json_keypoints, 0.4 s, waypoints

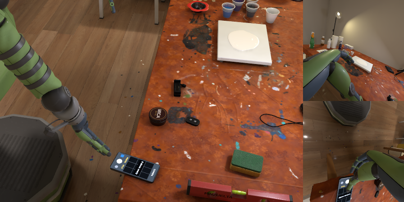R 631 -268 47, 76 -22 -62, -37 64 -67, 37, tips 15 15 146, 23 67 144, 6 67 144. L 562 372 220, 70 -39 -60, -62 -75 -24, 118, tips 15 27 141, 23 -110 144, 6 -110 144. Camera 873 -955 953, -10 72 -69, 99 16 2
{"right": {"points": [539.8, -241.9, 120.9, 641.1, -286.2, 66.2, 620.2, -249.5, 27.7], "thumb": [14.8, 15.2, 146.5], "index": [23.2, 67.5, 144.1], "middle": [6.0, 67.1, 144.0]}, "left": {"points": [478.1, 419.3, 291.6, 519.4, 320.5, 203.8, 605.0, 423.9, 236.4], "thumb": [15.1, 27.5, 140.9], "index": [23.2, -110.2, 143.8], "middle": [6.1, -110.3, 143.7]}}

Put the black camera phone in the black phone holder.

{"right": {"points": [511.3, -253.0, 70.7, 629.7, -273.4, 42.9, 606.1, -262.2, -7.7], "thumb": [14.9, 14.8, 146.4], "index": [23.2, 67.4, 144.2], "middle": [6.0, 67.1, 144.1]}, "left": {"points": [478.1, 418.9, 291.6, 519.4, 320.2, 203.8, 605.0, 423.5, 236.5]}}
